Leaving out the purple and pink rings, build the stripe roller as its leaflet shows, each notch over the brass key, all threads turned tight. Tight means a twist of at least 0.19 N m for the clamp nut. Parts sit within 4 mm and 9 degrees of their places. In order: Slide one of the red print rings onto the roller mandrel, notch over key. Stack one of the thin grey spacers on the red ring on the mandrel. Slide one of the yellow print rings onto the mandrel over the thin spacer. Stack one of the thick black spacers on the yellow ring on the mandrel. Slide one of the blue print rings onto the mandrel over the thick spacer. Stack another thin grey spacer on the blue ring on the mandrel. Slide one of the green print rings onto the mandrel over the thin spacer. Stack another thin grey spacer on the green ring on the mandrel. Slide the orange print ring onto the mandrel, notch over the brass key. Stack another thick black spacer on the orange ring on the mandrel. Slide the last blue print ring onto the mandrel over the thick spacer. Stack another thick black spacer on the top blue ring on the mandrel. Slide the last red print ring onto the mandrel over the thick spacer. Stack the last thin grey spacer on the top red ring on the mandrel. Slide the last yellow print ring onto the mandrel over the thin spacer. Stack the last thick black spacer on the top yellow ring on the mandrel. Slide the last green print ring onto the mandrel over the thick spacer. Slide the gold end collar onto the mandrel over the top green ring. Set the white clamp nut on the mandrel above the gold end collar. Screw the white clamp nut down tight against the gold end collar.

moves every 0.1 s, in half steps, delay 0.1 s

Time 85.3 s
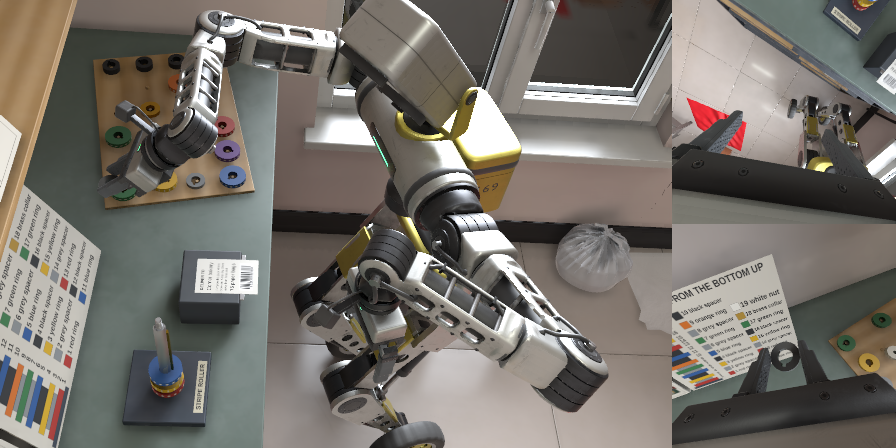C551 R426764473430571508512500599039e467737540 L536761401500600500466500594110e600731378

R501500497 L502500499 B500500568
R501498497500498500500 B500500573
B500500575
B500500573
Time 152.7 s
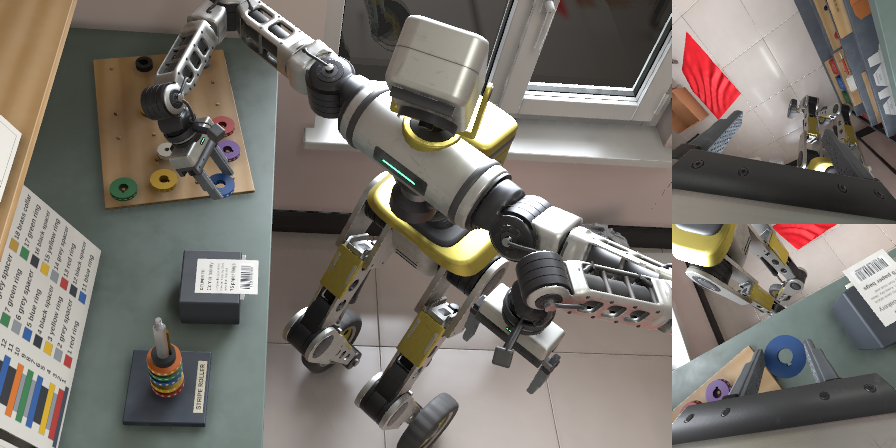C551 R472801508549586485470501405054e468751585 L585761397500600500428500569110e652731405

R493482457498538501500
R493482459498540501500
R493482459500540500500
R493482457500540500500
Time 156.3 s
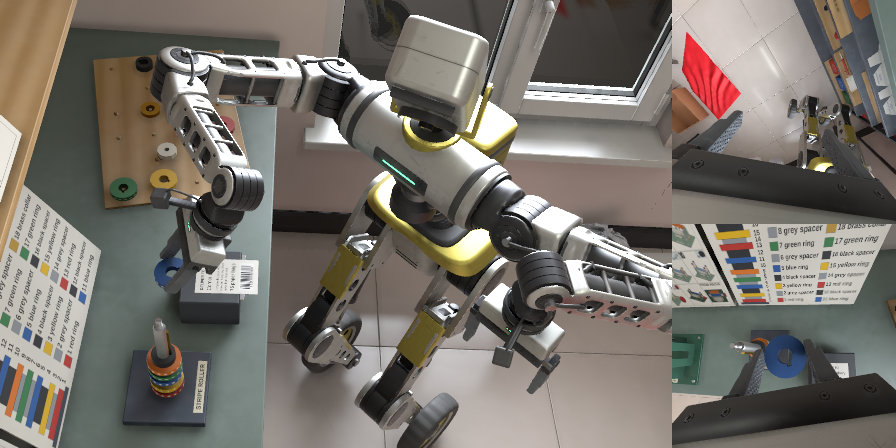C551 R456766431449586492484500599054e457726502 L585761397500600500428500569110e652731405

R494490455498538501500e549468437
R492492451498538501500
R492496451500534500500
R492502456500526500500
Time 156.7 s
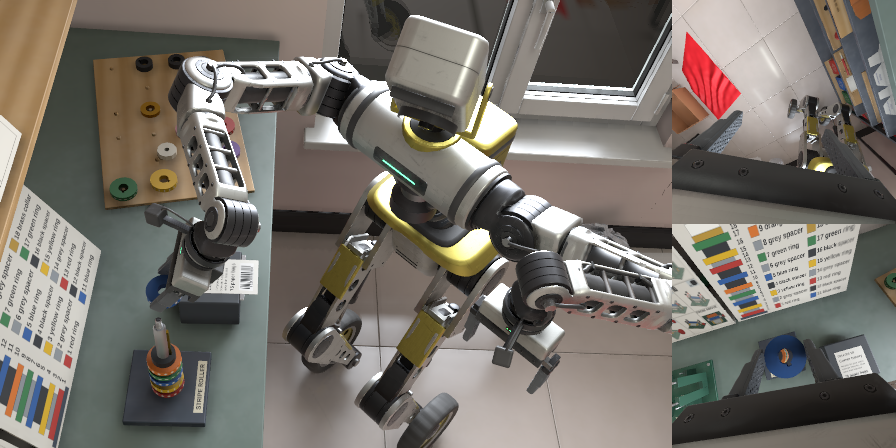C551 R455765421449586506511500599054e468723488 L585761397500600500428500569110e652731405

R494506461499520503500
R494506472499514503500
R497504482500510500500
R498502490
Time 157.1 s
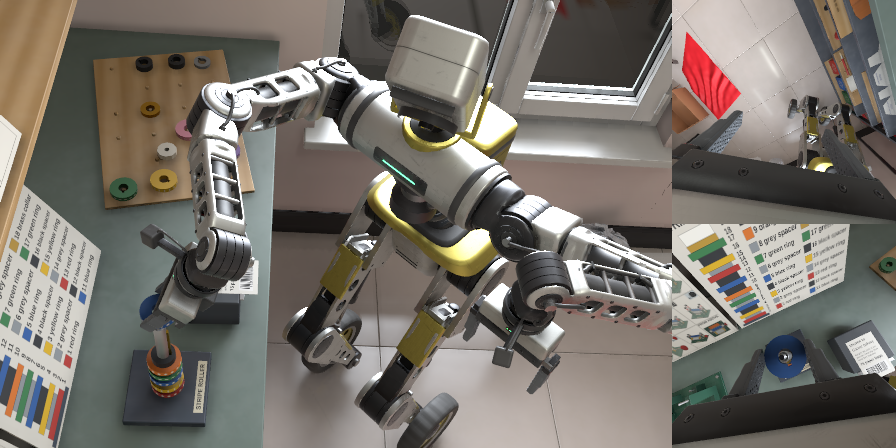C551 R454766414450586512523500597054e475726479 L585761397500600500428500569110e652731405

R499502494500502500500
R498500496
hold
hold
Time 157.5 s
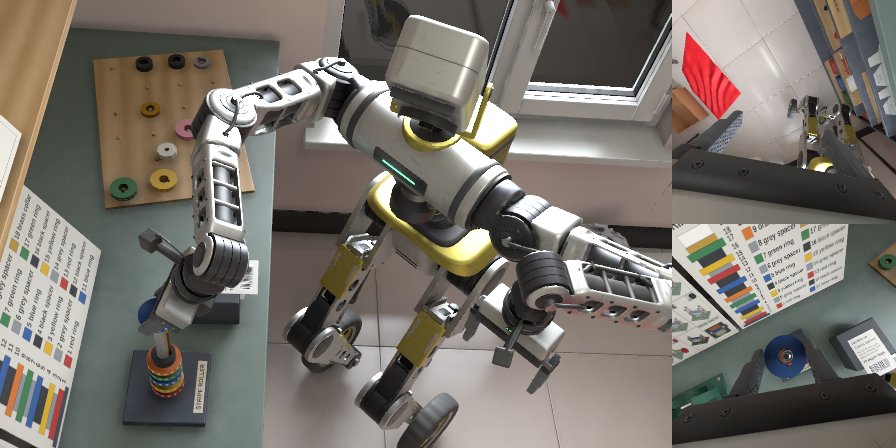C551 R454766413450586512524500597054e476726478 L585761397500600500428500569110e652731405

hold
R502518499
R502534499499502498500
R502538499
R500532500
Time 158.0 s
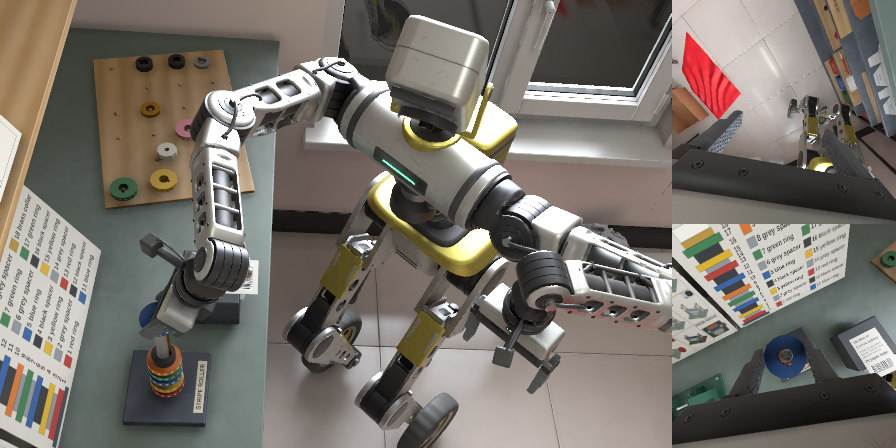C551 R454770413450586512524500597054e475728478 L585761397500600500428500569110e652731405

R500528500
R500524500
R500522500
R500518500
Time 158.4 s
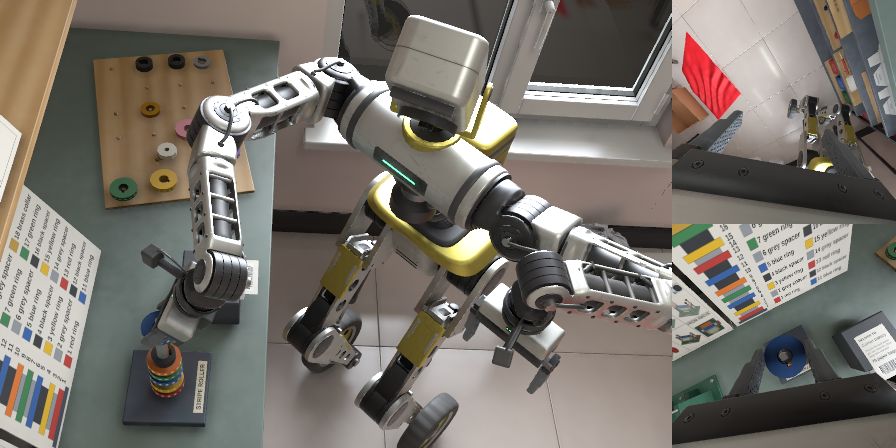C551 R454776413450586513525500597054e473731478 L585761397500600500428500569110e652731405

hold
hold
hold
R500524500
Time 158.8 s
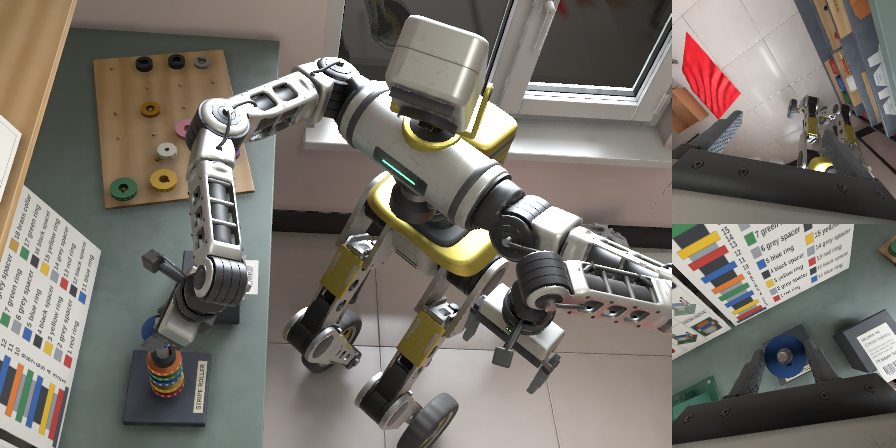C551 R454778413451586513525500597054e473731478 L585761397500600500428500569110e652731405

R502550499
R502566499
R502564499
R502550499
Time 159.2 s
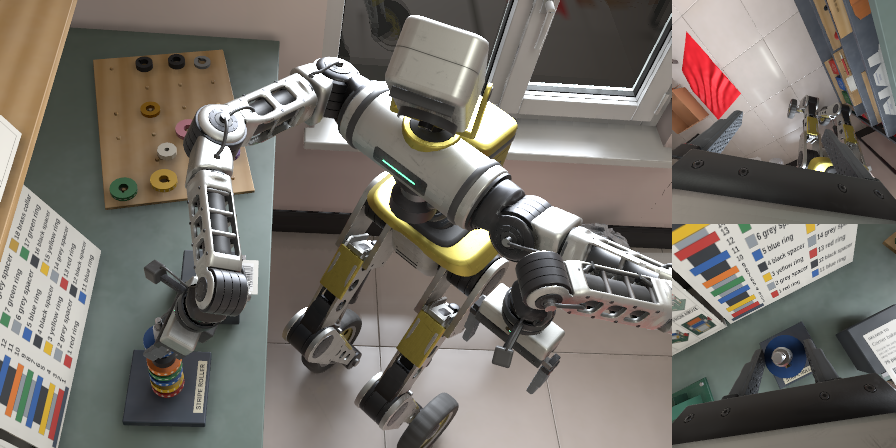C551 R454788413450586513525500597054e471737478 L585761397500600500428500569110e652731405

R500532500500498500511
R502514499
hold
hold
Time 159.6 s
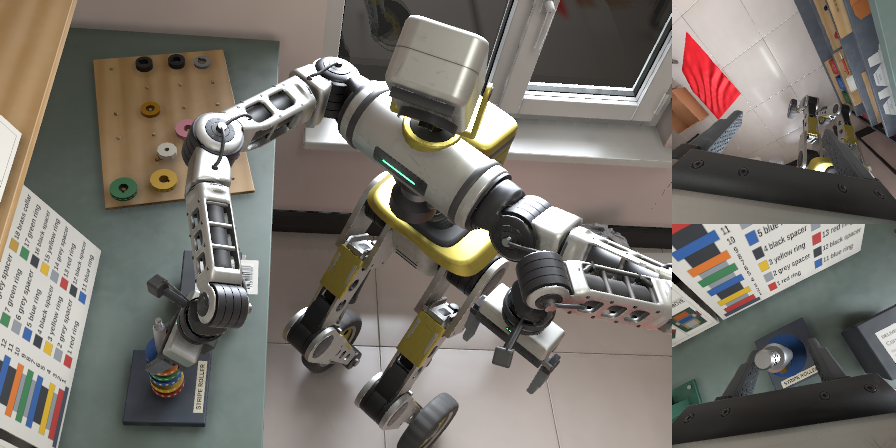C551 R454794413450586512524500597065e471739477 L585761397500600500428500569110e652731405

hold
hold
R521490493
R543480488
R554476490500502500500
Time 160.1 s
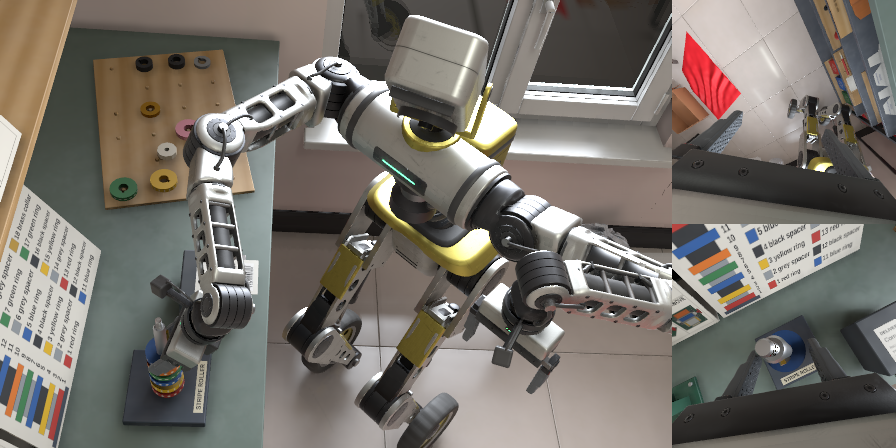C551 R457793412450586512524500597065e472739477 L585761397500600500428500569110e652731405

R550478500500504500484
R537488530500506500500
R518496562500510500500e466478537
R497504590500516500500e453466557
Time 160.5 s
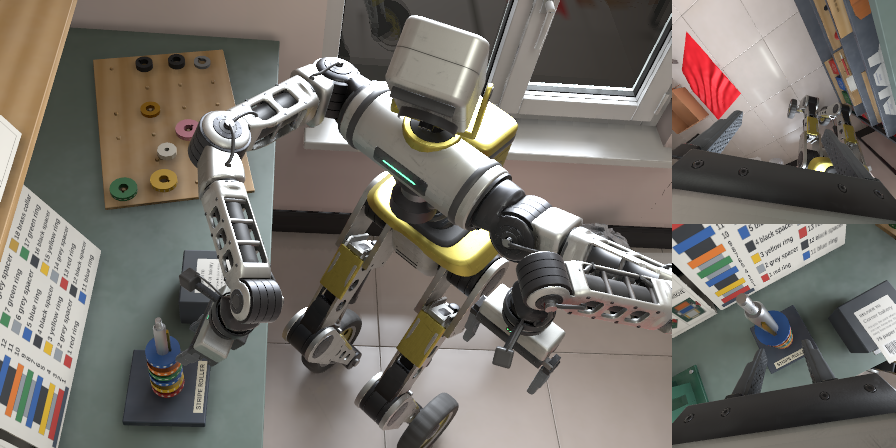C551 R467789418451586514528500596049e472735478 L585761397500600500428500569110e652731405

R488510608500518500500e447468569
R484514614502518499500e445478576
R481516613502518499500e455472578
R481516613502520499500e460476580
